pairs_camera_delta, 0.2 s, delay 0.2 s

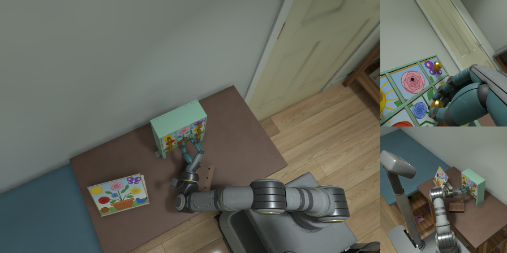R -12 53 1009, -46 -80 38, 86 -52 -4, 8, tips 13 27 104, 20 48 105, 5 47 105. Base. Camera 1098, 2 -41 -91

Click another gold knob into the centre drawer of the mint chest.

position x=-2 y=-5 z=+2 grip=-8 thumb thumb_x=+0 thumb_y=+9 thumb_z=-3 index index_x=+0 index_y=-2 index_z=-1 middle middle_x=+0 middle_y=-5 middle_z=-2
